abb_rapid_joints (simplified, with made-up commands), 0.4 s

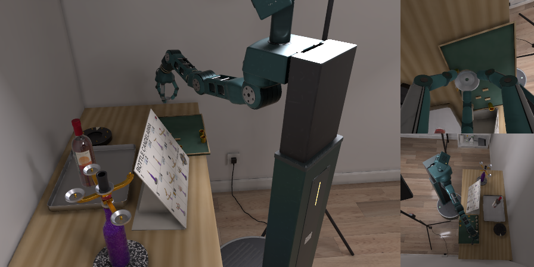R joints 11 70 36 11 -67 164, 734 -109 163, 0 0 -100, -100 -8 0, 44, tips 0 -31 152, 26 15 152, -26 15 152. Torso joints 542. Base. Camera -511 856 901, 61 -59 -52, -70 -71 -2
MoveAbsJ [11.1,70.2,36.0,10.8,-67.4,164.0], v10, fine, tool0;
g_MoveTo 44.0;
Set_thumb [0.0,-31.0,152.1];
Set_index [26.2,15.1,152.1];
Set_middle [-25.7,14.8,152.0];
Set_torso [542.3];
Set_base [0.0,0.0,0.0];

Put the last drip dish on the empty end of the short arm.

MoveAbsJ [11.1,70.2,35.4,10.8,-66.9,163.8], v100, fine, tool0;
g_MoveTo 29.2;
Set_thumb [0.0,-25.3,150.1];
Set_index [19.0,10.6,149.5];
Set_middle [-17.8,10.5,149.0];
Set_torso [580.1];
